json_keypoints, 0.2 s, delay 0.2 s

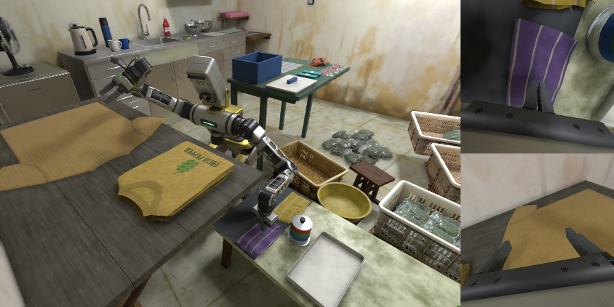R 515 -226 640, 81 -35 -46, -39 -92 1, 110. L 326 474 59, 0 0 -100, 21 98 0, 4. Base. Camera 1018 773 1003, -68 -47 -56, -56 83 -2
{"right": {"points": [417.0, -183.6, 695.8, 540.1, -166.1, 639.6, 489.1, -285.7, 641.0]}, "left": {"points": [326.6, 474.5, 178.6, 328.9, 486.0, 58.6, 323.8, 462.3, 58.7]}, "base": [0.0, 0.0, 0.000]}

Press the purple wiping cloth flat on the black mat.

{"right": {"points": [416.8, -183.9, 696.0, 539.9, -166.4, 639.8, 489.0, -286.0, 641.2]}, "left": {"points": [339.9, 493.9, 152.6, 342.4, 506.8, 32.5, 336.7, 480.3, 32.6]}}
